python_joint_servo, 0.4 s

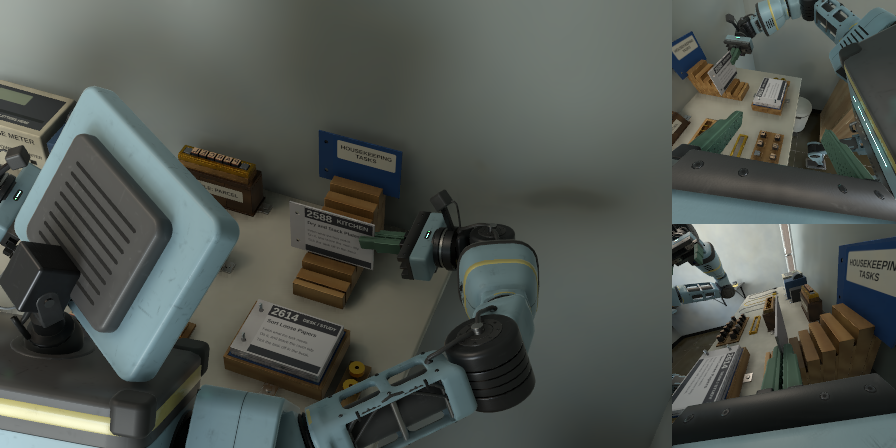R joints -25 121 37 78 14 68 -108, 583 -319 116, 17 95 -25, 98 -18 -1, 2. L joints 104 34 -26 129 -72 83 -7, 366 61 255, -2 -84 -54, -98 11 -14, 110. Torso joints 284. Base. Camera -530 -492 1295, 69 14 -71, 20 -98 0
right.servo_j([-0.437, 2.109, 0.640, 1.368, 0.248, 1.193, -1.880])
right.gripper.move(0.002)
left.servo_j([1.819, 0.588, -0.462, 2.249, -1.248, 1.454, -0.118])
left.gripper.move(0.110)
torso.move(0.284)
base.move(0.000, 0.000, 0.000)

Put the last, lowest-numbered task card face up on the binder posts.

right.servo_j([-0.252, 2.102, 0.501, 1.462, 0.257, 1.254, -1.529])
right.gripper.move(0.000)
left.servo_j([1.822, 0.587, -0.462, 2.247, -1.247, 1.455, -0.117])
